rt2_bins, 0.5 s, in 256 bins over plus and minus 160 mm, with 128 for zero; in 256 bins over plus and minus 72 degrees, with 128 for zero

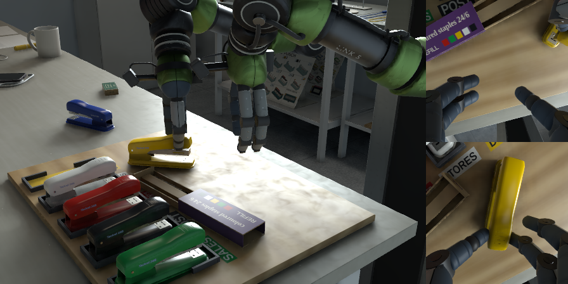R 447 -160 817, -4 -5 -100, -47 -88 6, 30, tips 0 -17 144, 12 41 147, -12 18 150. L 406 -29 856, 0 -1 -100, -39 -92 0, 46, tips 0 32 146, 12 -31 147, -12 -31 147. Camera 873 525 1160, -54 -74 -40, -80 59 -1

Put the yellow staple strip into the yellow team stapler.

0 127 129 122 127 128 128 225 128 128 128 128 128 128 128 128 128 128 128 128 128 128 128 161 128 128 128 128 128 128 128 128 128
